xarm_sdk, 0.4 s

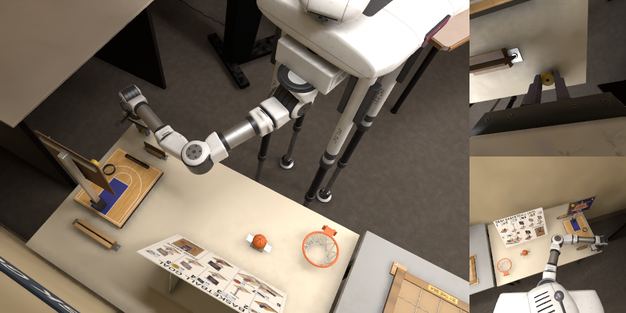R 580 -444 20, -2 0 -100, 28 -96 -1, 24. Base. Camera 904 382 1220, -37 -35 -86, -72 70 2
arm.set_servo_cartesian([580.0, -444.2, 19.8, -179.7, 0.8, 16.5])
arm.set_gripper_position(185)
base.move(0.0, 0.0, 0.0)

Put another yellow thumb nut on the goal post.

arm.set_servo_cartesian([603.7, -439.3, 90.7, -179.8, -8.3, 16.0])
arm.set_gripper_position(2)
base.move(0.1, 0.0, 0.0)
